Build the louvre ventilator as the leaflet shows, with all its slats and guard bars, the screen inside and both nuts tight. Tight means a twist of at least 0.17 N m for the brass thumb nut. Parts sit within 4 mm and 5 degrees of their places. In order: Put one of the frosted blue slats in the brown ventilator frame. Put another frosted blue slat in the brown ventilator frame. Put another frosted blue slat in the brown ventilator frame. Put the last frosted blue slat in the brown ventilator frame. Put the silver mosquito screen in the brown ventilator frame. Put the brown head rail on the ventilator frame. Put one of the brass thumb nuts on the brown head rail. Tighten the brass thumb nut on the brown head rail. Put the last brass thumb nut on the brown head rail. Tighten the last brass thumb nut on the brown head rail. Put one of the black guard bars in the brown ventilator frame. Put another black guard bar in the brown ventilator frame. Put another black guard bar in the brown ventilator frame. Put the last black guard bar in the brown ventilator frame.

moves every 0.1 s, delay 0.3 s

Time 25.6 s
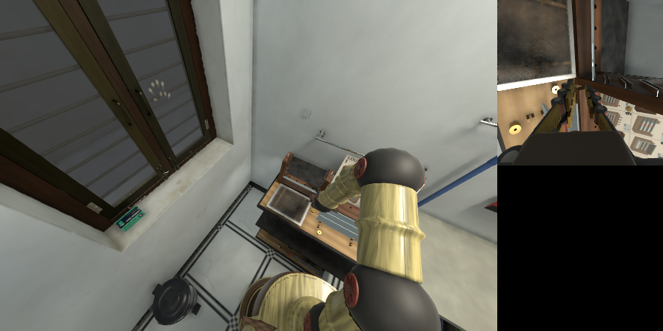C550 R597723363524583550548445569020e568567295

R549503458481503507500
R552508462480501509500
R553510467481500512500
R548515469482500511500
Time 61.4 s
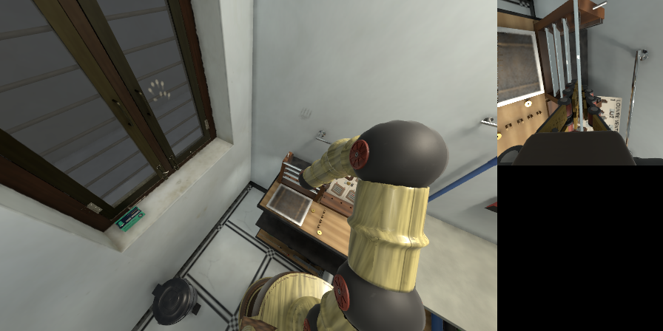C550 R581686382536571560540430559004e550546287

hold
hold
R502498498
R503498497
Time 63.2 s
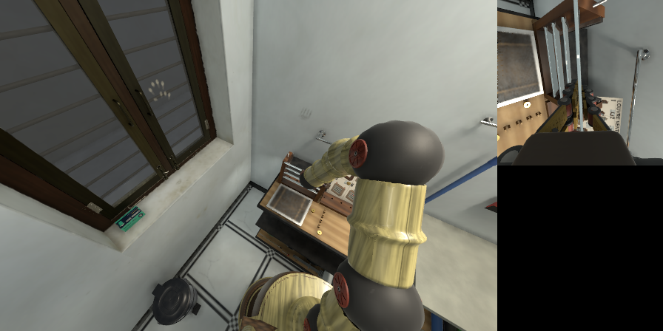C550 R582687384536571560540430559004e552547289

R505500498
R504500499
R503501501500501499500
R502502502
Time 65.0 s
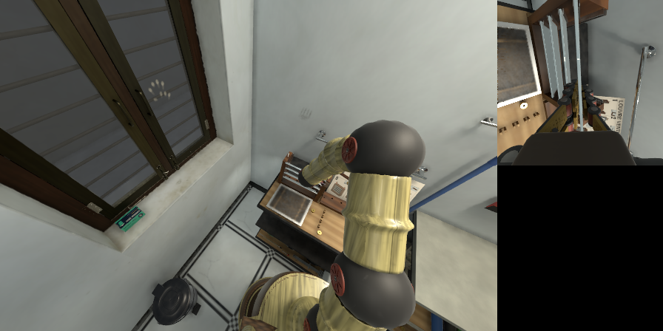C550 R585691387539571558540430559004e552551295

R505505504
R509512510
R512517514
R512517514
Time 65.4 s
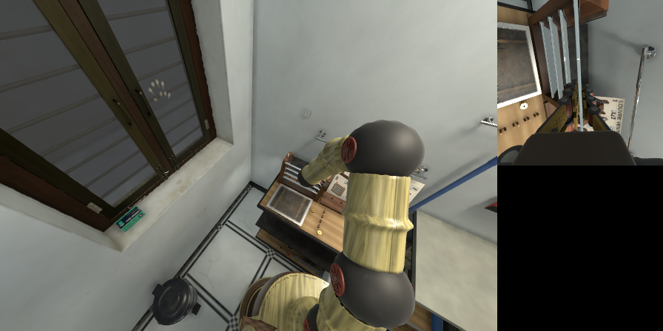C550 R585691387539571558540430559004e552551295

R511514511
R508511509501500500514
R505505504
hold
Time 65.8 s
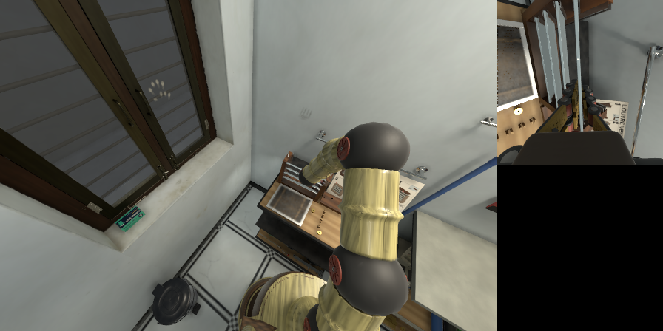C550 R589698393539571558540430559004e555557302

hold
hold
hold
hold
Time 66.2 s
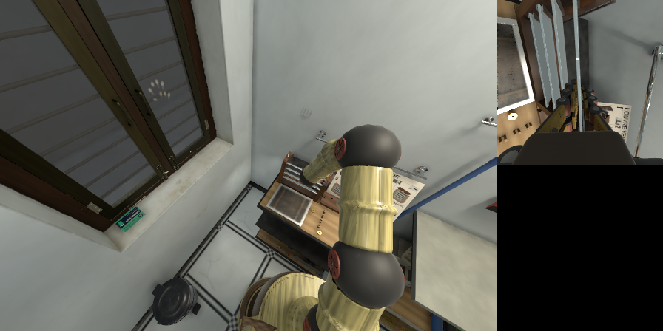C550 R591702395539571558540430558011e556560305

hold
hold
hold
hold
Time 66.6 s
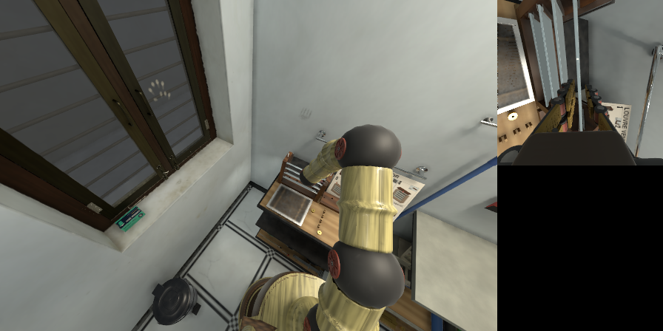C550 R591702396539571558540430558020e556560305

R495489491
R488480481
R480479469502501499500
R474488460504501498500
R471508457505500496500
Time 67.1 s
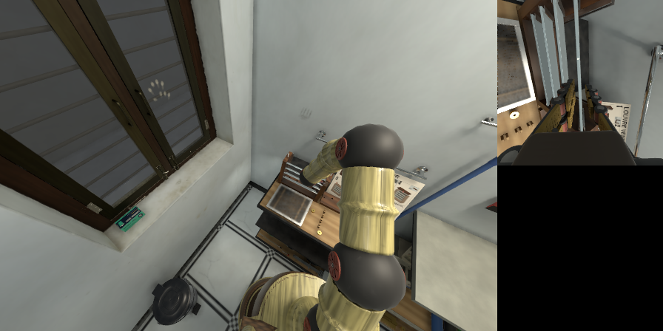C551 R589699393539571558540430558020e555559303

R471525458507500495500
R471535459508500495500
R470534459508500495500
R470533457508500495500
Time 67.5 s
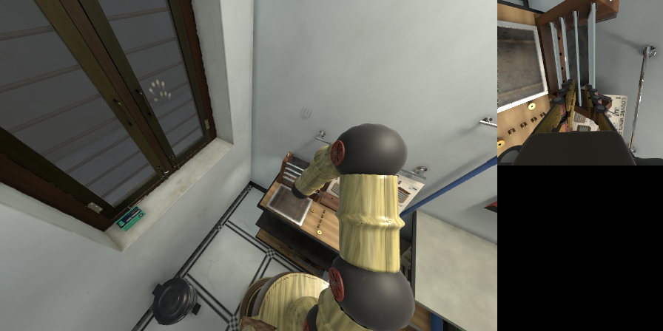C550 R578698379543566562537425554020e549554298

R470533455509500495500
R471533455509500494500
R471534457508500494500
R474538461507500495500
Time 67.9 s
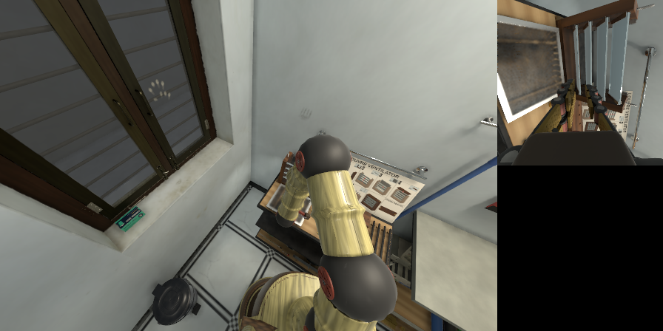C550 R566712361547555569531416545020e536567306

R478544467506500496500
R485549476505500497500
R491551484
R497541492501500500500e482550508
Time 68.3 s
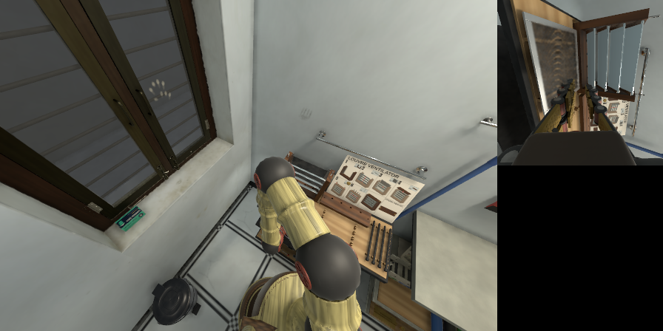C550 R555727345551543575524409535020e514592313

R500527496
R501513498
R500505498
R500500499
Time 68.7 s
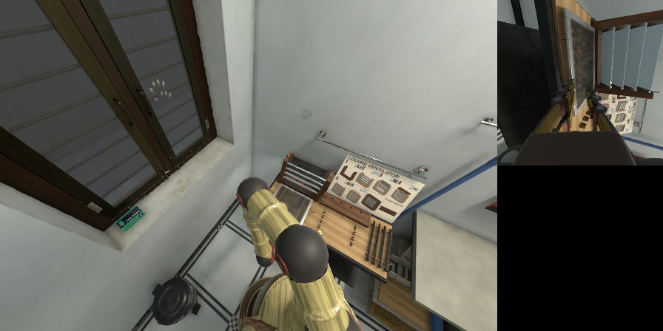C550 R551746340553538576522407531020e501619316

hold
hold
hold
R506504504
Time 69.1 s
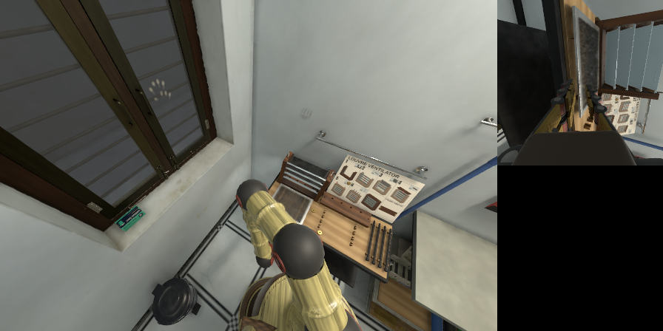C550 R551749340552538576522408531020e500624317

R510509508501500499500
R512508511
R510503510
R506500505
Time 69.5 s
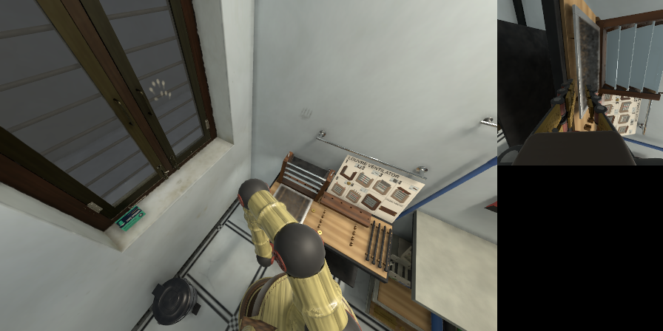C550 R553750342552538576522408531020e502624318

hold
hold
hold
hold
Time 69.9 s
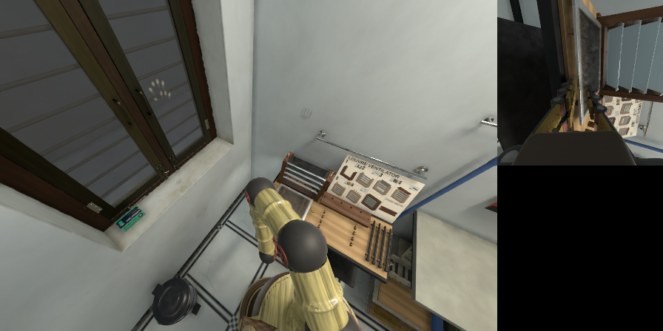C550 R555752345553538576521407531020e507627320

R502498501
R503498502
R503498503
R503498503
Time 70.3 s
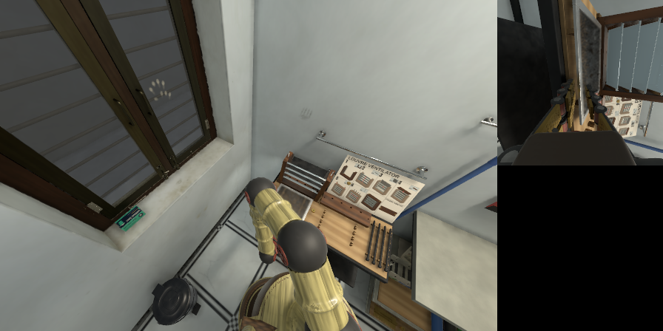C550 R556752345552538576521407531020e507627321

R503498503501500499500
R503498502
R502497501503500498500
R502494501506499496500
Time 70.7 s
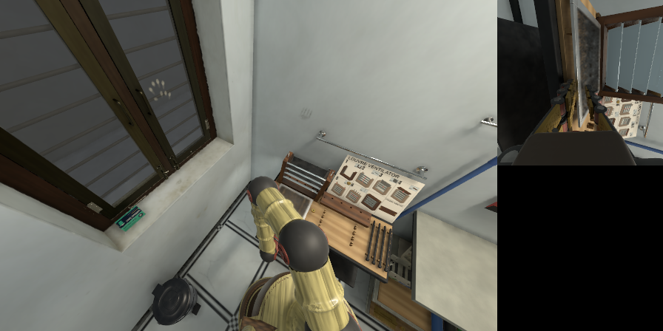C550 R556752346552537576521407531020e509627321

R502495500508500495500
R502497501508500495500
R502498502508500495500
R502499501508500495500
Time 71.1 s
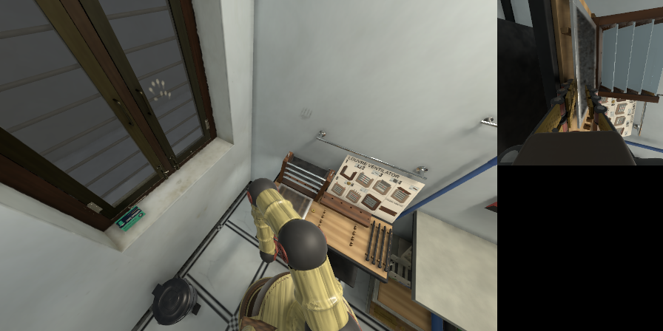C550 R557751347554531579517405526020e509629322

R502498501508500495500
R502498501508500495500
R503498501508500495500
R503498501507500495500
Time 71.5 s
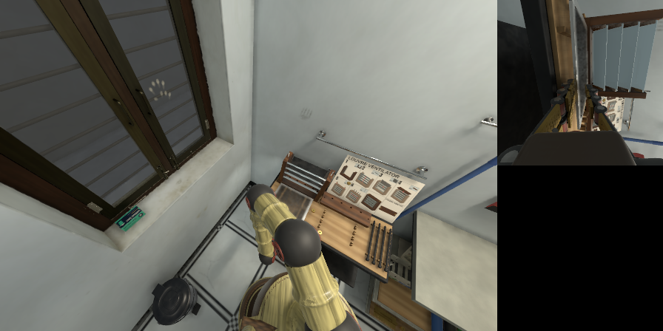C550 R558751348556518581510402515020e508638321

hold
R501499499502500499500
hold
hold
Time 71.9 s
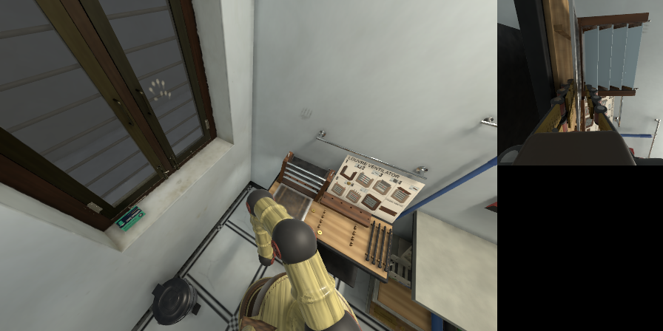C550 R558750349556505582502400505020e508647320

R500498499500500500480
hold
hold
R501498499
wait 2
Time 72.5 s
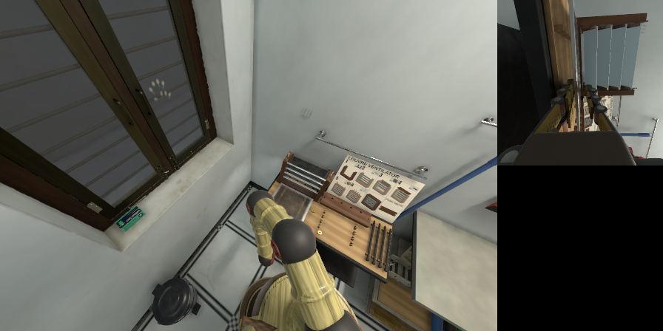C550 R558751349556504582502400504020e508648320

hold
hold
hold
hold
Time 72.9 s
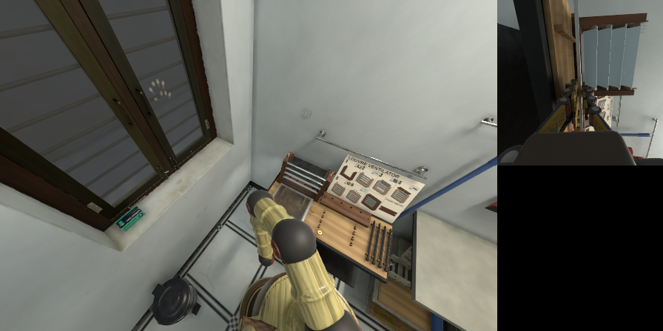C550 R558751349556505582502400504006e508648320

R498484495
R496469492499500501500
R496456490495500504500
R499451491492500506500
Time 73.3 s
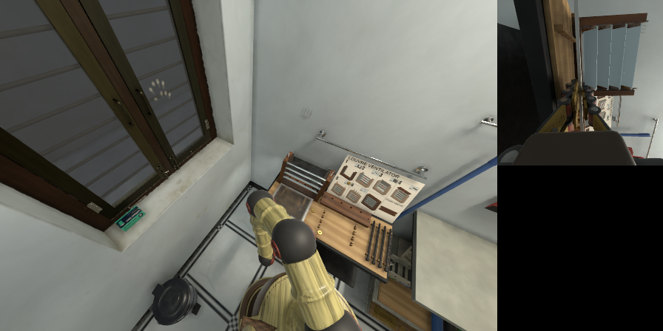C550 R558751349556505582502400504005e508648320

R502450495489500508500
R505452499486500510500
R508453502484500511500
R510454504482500512500
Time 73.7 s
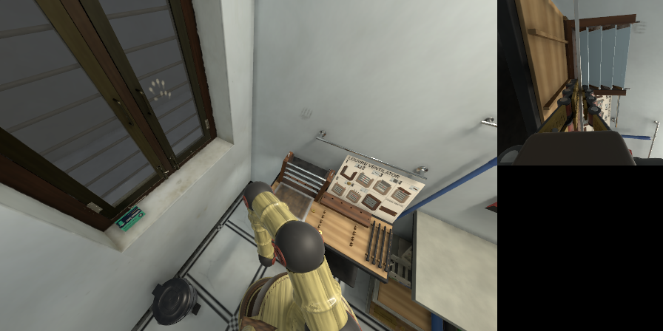C550 R557735346555514582508401512005e506626318

R511456508481498514500
R512458512481493518500
R513462513483490521500
R513468511485490520500
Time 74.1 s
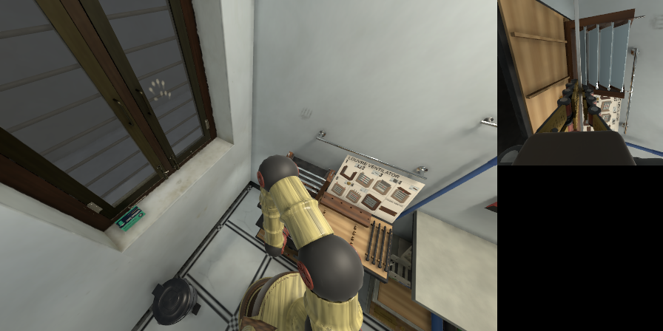C550 R559717346550542575523409535005e519585312

R511473510487491518500
R510473511487493516500
R515468513483499511500
R519460516480503507500
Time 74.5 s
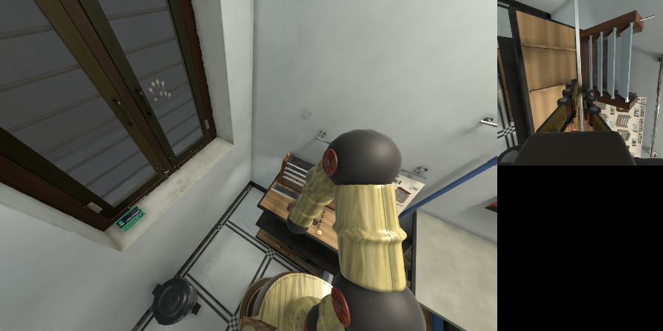C550 R563703352525572565541431560005e545550290

R518452520480504505500
R518448521482504504500
R518444522486503502500
R517441524489502501500
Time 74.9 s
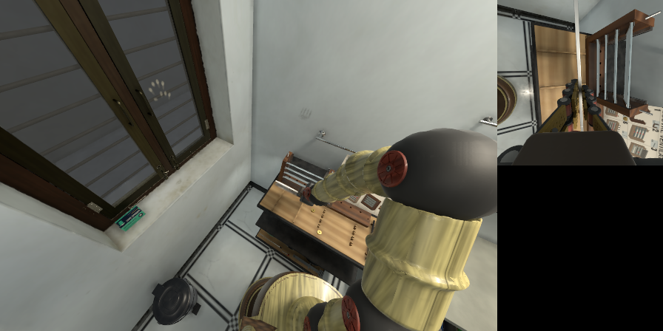C550 R567691357509588546549456575005e552539274

R516439524490502500500
R516440524490502499500
R516441526491502499500
R518444529492501501500
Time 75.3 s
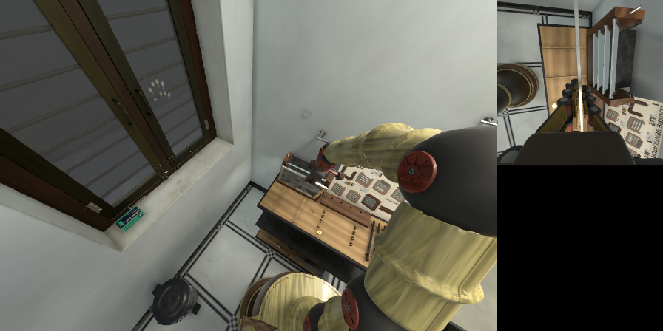C550 R574669366506597525554476581005e553535270

R523454536493501503500
R530466543495501504500
R535480549497500505500
R537490551498500505500
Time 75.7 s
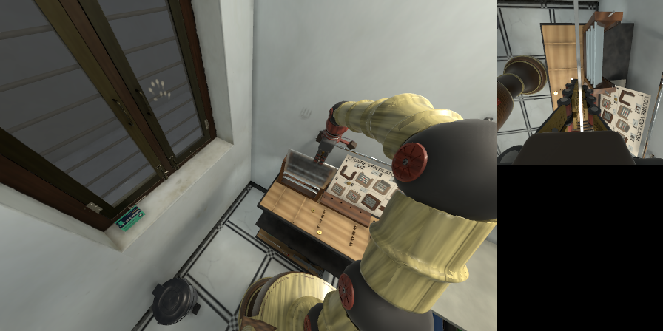C550 R580645377506599510555488583005e555536275

R535496549499500504500
R532497544500501503500
R522501529
R512507514501500501500
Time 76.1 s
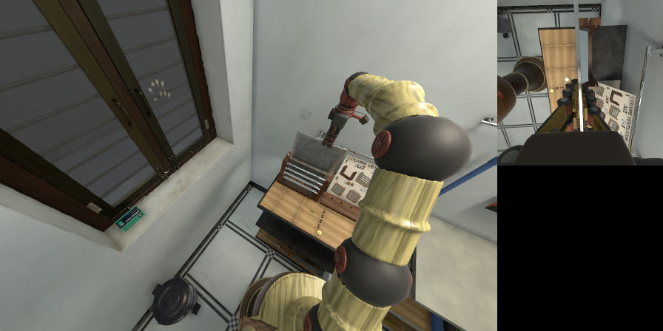C550 R592635397499600503556498583005e564549295

R504506503
R501503500501500500500
hold
hold
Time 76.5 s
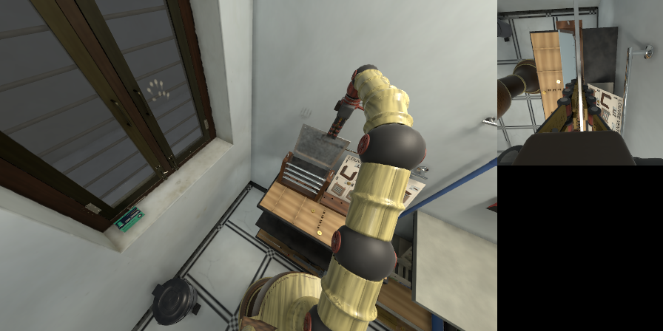C551 R601637410495600502556501583005e570563307

hold
hold
R501498498
R500498498
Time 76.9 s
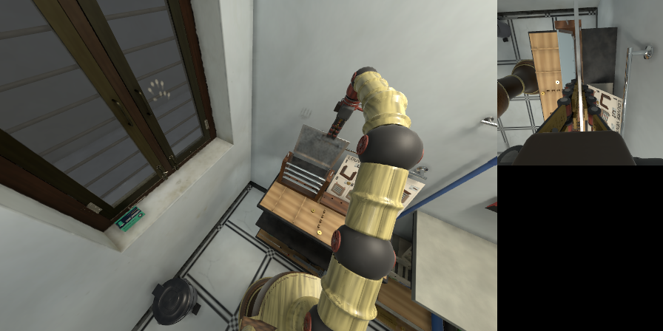C550 R602638411495600503556501583005e572564309

hold
hold
hold
R499501499500500501500
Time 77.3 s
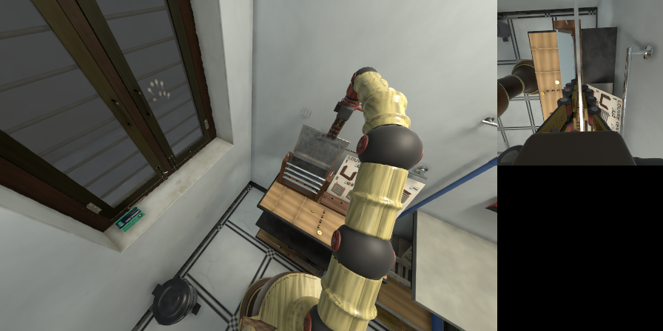C551 R602638411495600503556501583005e571564309

R498503499
R499503499500500501500
hold
hold
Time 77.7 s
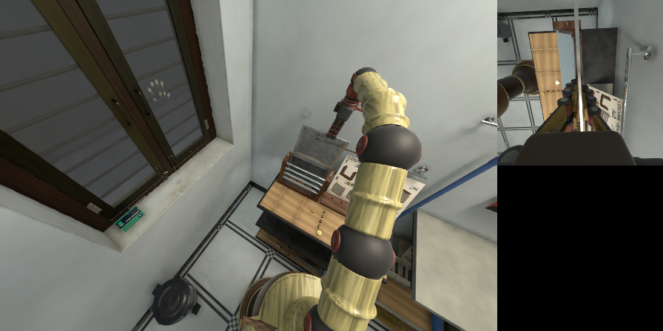C550 R602639411495600502556501583005e572564309

hold
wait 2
R499498497
hold
R499497497
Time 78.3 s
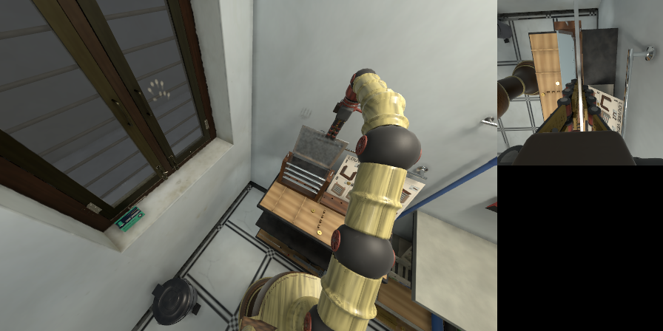C550 R602640412494600502556501583005e572565309

hold
hold
hold
R501500498
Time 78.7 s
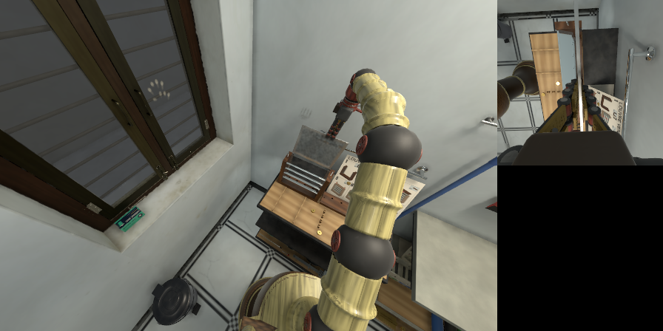C551 R601640411494600502556501583005e572564309

R501502499
R500504499
R500503499
R500503498
R500502498
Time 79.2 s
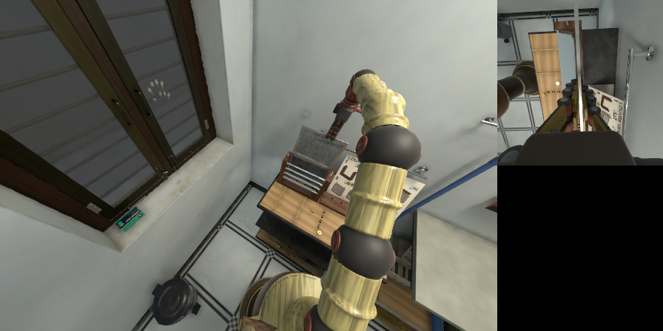C550 R601641411494600502556501583005e572565309

R501502497500501500500
R502500497
R503499496
hold
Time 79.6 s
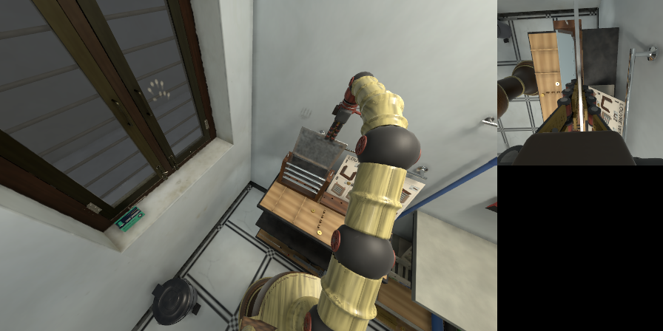C551 R601643411494600502556501583005e572565309

R500499498499500500500
R498501499499500499500
R497502500498500498500
R497501500
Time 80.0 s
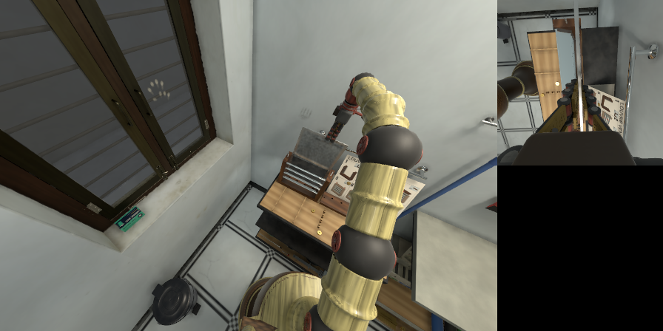C550 R602643411494600502557501582005e572565309

R497501500499500498500
R498501499499500499500
R498501499499500499500
R498500499499500499500
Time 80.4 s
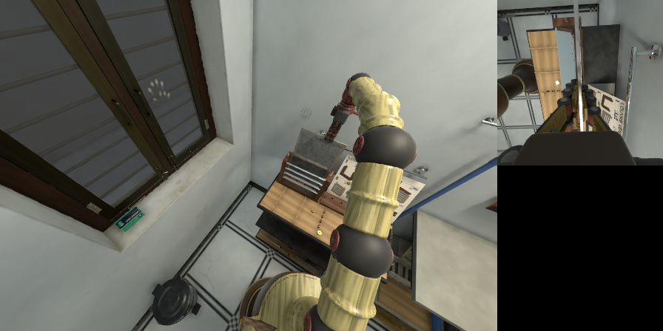C551 R601645412496600500557502582005e571566310

R498500499
hold
R500498498
hold
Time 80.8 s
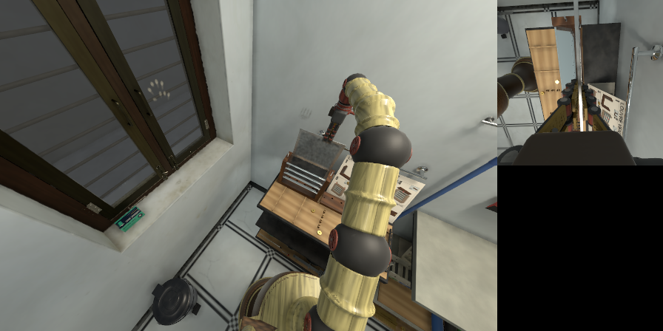C551 R600646412498600499557502582005e570567312

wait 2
R500509498
R499521498
R499530499
R499532499
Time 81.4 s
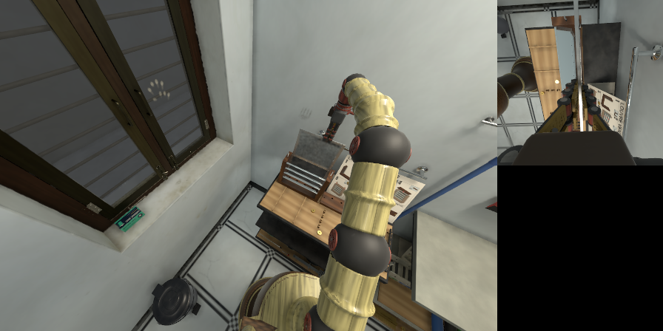C551 R600646413498600499557502582005e570567312

R500538499
R500543498
R500546497
R500545498
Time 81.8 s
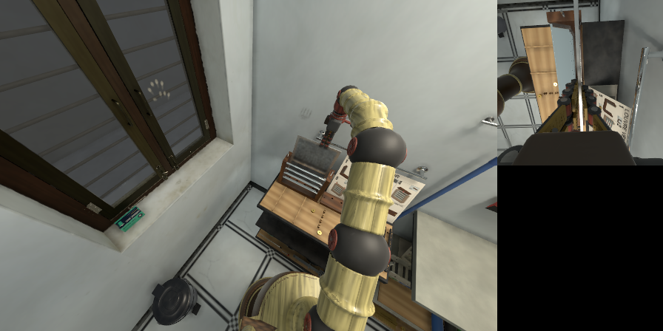C551 R600659413498600499557502582005e570569313

R500546498
R500544498
R500537498
R500528498
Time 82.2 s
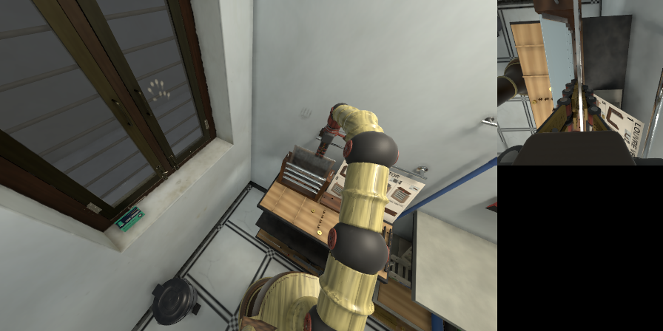C551 R600679413499600499557502582005e571574317

R500519498
R500512498501500500514
hold
R501500498500500500500
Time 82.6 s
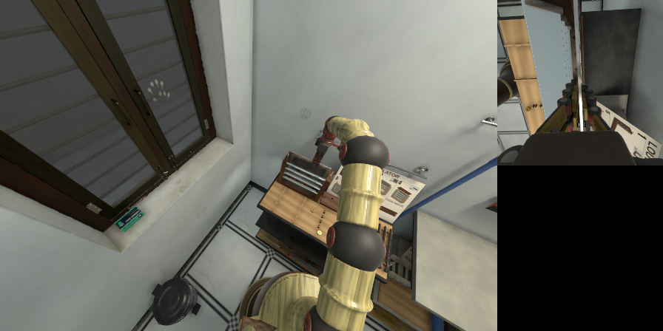C551 R599695412499600499557502582005e572581320

hold
hold
hold
hold
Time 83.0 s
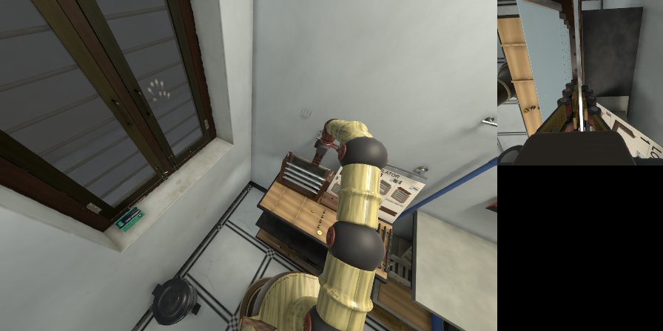C551 R600697412499600499557501582006e573582321

hold
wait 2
R500486498
R499473497500500500540
R495466490501501500500
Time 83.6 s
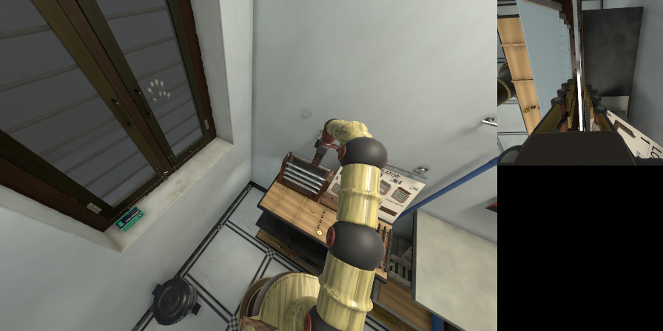C551 R600697412499600499557502582020e573583321

R490470481501502500500
R488479479500502500500
R490489482500502500500
R494497489
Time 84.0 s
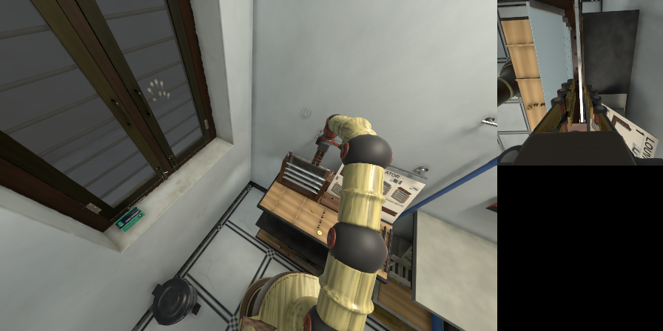C551 R599689411499600499557501582020e571577317

R498498495
hold
hold
hold
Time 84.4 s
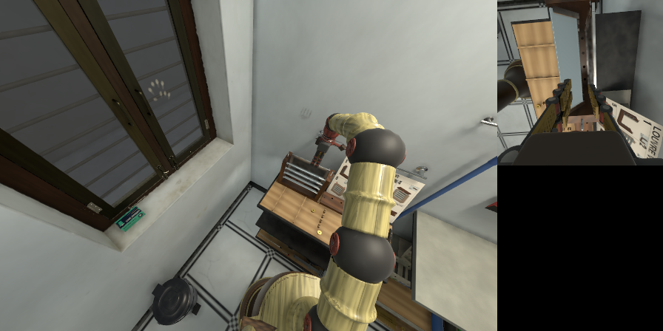C550 R595684405499600501559500581037e569569313

R500497497
hold
hold
R512492490500500500540
